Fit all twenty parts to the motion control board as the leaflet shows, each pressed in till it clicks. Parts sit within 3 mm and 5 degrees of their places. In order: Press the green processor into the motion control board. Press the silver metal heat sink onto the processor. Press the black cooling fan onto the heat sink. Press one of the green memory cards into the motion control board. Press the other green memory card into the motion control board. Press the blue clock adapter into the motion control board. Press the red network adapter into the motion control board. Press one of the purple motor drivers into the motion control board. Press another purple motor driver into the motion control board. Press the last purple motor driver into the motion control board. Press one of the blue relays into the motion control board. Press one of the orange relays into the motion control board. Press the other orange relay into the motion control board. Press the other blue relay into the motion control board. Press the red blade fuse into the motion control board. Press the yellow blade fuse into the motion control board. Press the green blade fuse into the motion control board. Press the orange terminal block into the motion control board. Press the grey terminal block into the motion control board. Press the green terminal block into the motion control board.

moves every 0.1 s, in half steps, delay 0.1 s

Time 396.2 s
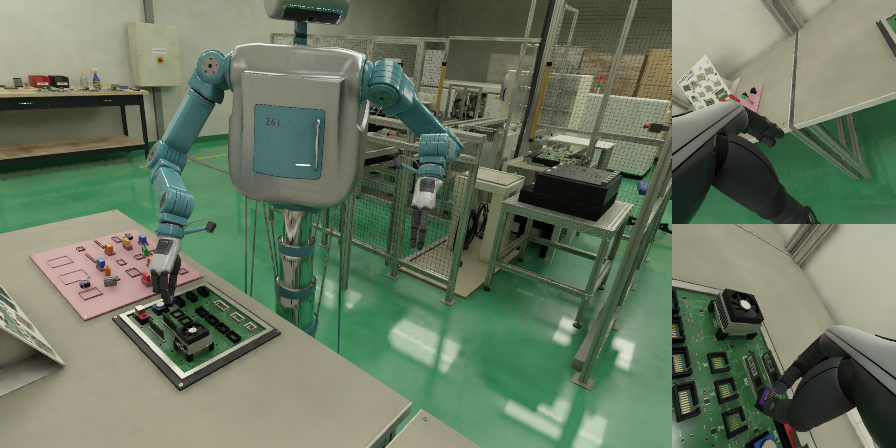C522 R407638461499600496494496400001t515535624i516556626m506545563e377580553 L553598482500600500521500598096t515512623i521394624m504394625e586561571

R526500488501460497500
R525500486499460498500
R523500486500462500500
R523498486500462500500
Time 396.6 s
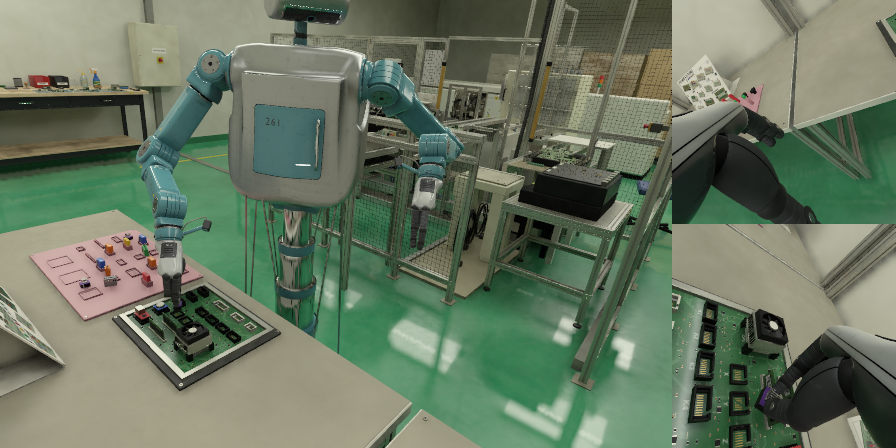C522 R412639459501600497523496403001t515535624i516556626m506545563e373576547 L553598482500600500521500598096t515512623i521394624m504394625e586561571

R526498488499460498500
R526500488499460498500
R523502486500462500500
R525506486502462499500
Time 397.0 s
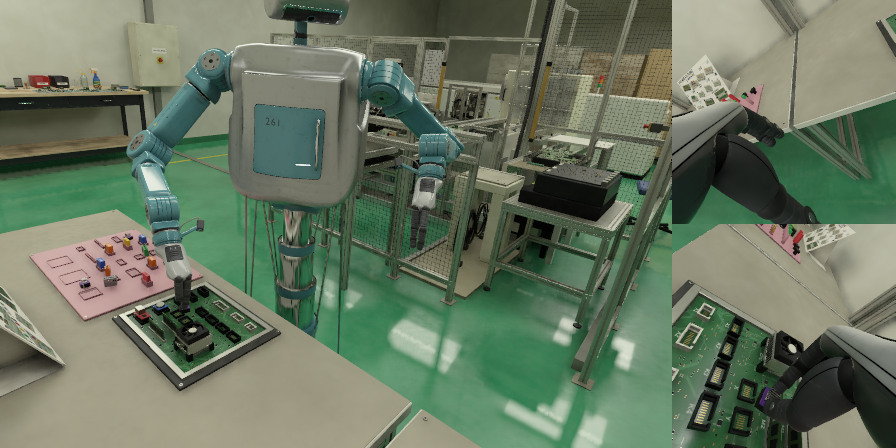C522 R418639456502600497550496413001t515535624i516556626m506545563e371571539 L553598482500600500521500598096t515512623i521394624m504394625e586561571

R524514488502464499500
R520522491500470500500
R513530496500480500500
R508532498500488500500
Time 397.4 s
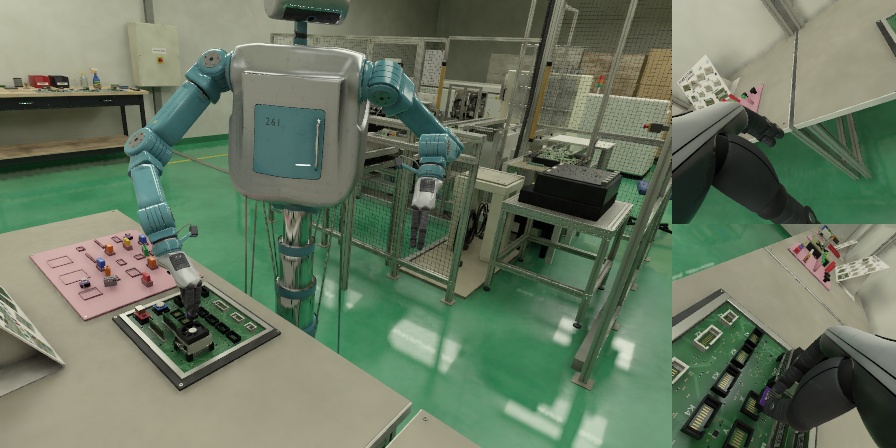C522 R422642454502600498569497428001t515535624i516556626m506545563e374568531 L553598482500600500521500598096t515512623i521394624m504394625e586561571

R504522499
hold
hold
hold
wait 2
